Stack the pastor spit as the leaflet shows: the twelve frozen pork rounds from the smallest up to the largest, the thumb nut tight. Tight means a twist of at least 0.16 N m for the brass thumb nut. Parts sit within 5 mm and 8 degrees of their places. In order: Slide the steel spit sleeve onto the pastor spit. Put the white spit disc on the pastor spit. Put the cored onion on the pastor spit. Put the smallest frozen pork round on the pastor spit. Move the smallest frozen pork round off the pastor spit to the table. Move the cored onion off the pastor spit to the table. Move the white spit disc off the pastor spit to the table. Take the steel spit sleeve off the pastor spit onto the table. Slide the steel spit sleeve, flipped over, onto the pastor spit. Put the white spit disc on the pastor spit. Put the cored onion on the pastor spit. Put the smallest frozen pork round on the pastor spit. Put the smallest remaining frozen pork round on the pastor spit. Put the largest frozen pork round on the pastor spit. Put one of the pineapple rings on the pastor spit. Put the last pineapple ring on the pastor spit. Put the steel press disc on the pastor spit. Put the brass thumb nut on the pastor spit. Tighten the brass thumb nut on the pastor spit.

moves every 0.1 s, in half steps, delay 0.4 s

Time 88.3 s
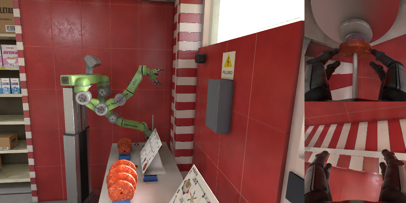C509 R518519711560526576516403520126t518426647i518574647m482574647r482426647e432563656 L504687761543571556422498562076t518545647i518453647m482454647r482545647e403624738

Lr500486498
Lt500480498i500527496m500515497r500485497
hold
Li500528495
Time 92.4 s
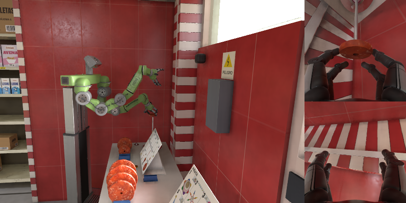C509 R518519711560526576516403520126t518426647i518574647m482574647r482426647e432563656 L504615761542574552422500562074t519546646i518456647m482475644r482524644e409605738

L495528399498534501500t500485499i500522497m500495501r500504501
L488540397498534501500t500487499i500520497m500495501r500505501
L484546398500532500500i500520498m500496501r500505501
L480550403500532500500t500485499i500522497m500499500r500501500
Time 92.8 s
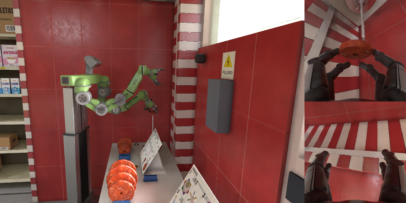C509 R518519711560526576516403520126t518426647i518574647m482574647r482426647e432563656 L506608751547575547429500571073t519546646i518456647m482480643r482518643e412601735

L479554405498530501500t500483498i501526496m500504499r500496499
L477556406498530501500t500482498i501527495m500506498r500494498
L476556407500528500500m500505499r500495499
L473556407500528500500i501526496m500502500r500498500
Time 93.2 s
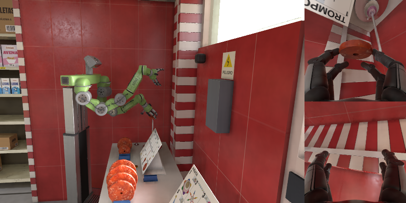C509 R518519711560526576516403520126t518426647i518574647m482574647r482426647e432563656 L505616731556575536446500584074t519546646i518456647m482476644r482523644e406606732

L472556408497528500500t500484499i501524497m500498501r500502501
L470558410497528500500t499485499i501522497m500495501r500505501
L470558410499528498500t499487499i501520497m500494501r500506501
L469560411500528500500i501519498m500495501r500505501
